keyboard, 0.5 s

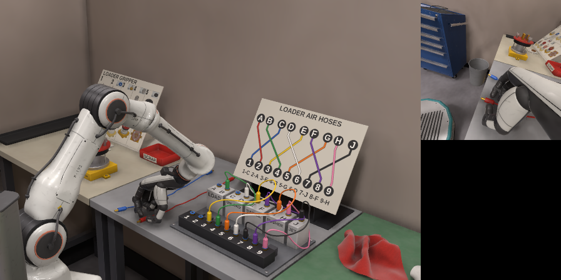R -197 888 1533, -27 93 -25, -69 0 73, 8, tips 25 45 154, 25 88 156, 9 62 105, -14 57 94, -31 55 84. Base. Camera 890, 1 36 93, 100 -2 0

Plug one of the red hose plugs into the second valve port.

> f4
